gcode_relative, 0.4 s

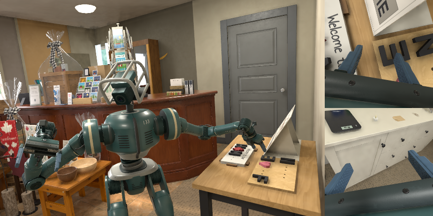R 366 -392 295, 90 -2 -44, 17 -90 40, 110. L 172 724 77, -13 56 -82, 98 21 -1, 63. Base. Camera 1184 -185 570, -94 30 -16, 32 94 -9

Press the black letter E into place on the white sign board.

T2 G91 G1 X36.6 Y24.9 Z-12.6 A0.2 B0.1 C21.5 S89.5
